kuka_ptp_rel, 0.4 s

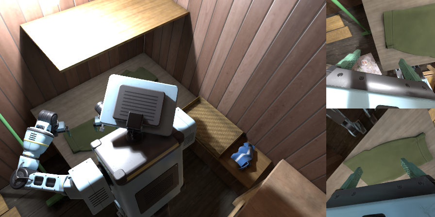R joints 96 14 -83 110 81 -97 -60, 364 3 204, 0 1 -100, 43 90 1, 109. L joints 79 45 -56 105 74 -107 29, 473 257 207, 0 0 -100, -39 -92 0, 110. Torso joints 477. Base. Camera -323 268 1446, 40 -43 -81, -62 -78 11

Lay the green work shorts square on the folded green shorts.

SET_base({forward 10.8, left 15.0, turn_left -0.71})
